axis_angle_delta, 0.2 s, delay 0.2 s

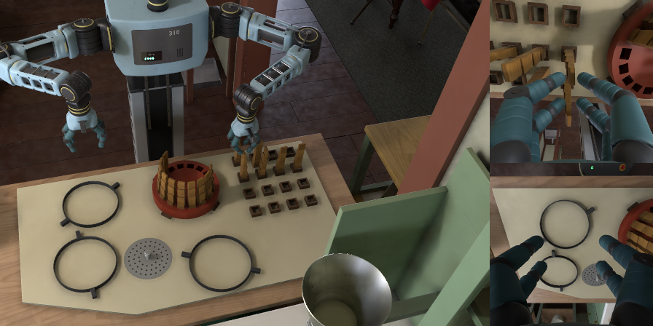R 393 -291 1139, 0 0 -100, 0 100 0, 65, tips 19 -40 131, 19 40 131, -19 41 131, -19 -40 131. L 418 199 1027, 0 0 -100, 5 -100 0, 13, tips 19 14 131, 19 -15 131, -19 -15 131, -19 14 131. Base. Camera 1637 -260 2455, -61 24 -76, 28 96 7

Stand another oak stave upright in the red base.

right position: 0.0 0.0 0.0; gripper: 6.4; thumb: 0.0 0.0 0.0; index: 0.0 0.0 0.0; middle: 0.0 0.0 0.0; ring: 0.0 0.0 0.0
left position: 0.0 -0.1 -1.9; rotation: 0.01 0.00 1.00 2.2; gripper: 0.0; thumb: 0.0 -0.8 0.0; index: 0.0 0.8 0.0; middle: 0.0 0.8 0.0; ring: 0.0 -0.9 0.0
base: 0.0 0.0 0.0
